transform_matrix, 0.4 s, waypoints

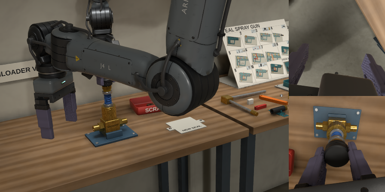R 507 -307 1060, 1 1 -100, 47 88 1, 39. L 440 90 1072, 0 0 -100, 0 -100 0, 94. Base. Camera -50 794 1421, 34 -88 -33, -94 -34 -5
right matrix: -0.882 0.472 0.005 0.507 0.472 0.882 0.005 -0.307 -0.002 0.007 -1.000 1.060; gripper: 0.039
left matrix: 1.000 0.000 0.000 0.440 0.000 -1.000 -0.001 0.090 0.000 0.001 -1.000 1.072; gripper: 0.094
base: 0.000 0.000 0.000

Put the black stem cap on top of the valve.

right matrix: -0.888 0.460 -0.001 0.507 0.460 0.888 0.000 -0.307 0.001 -0.001 -1.000 1.060; gripper: 0.058
left matrix: 1.000 0.000 0.000 0.440 0.000 -1.000 0.000 0.090 0.000 0.000 -1.000 1.072
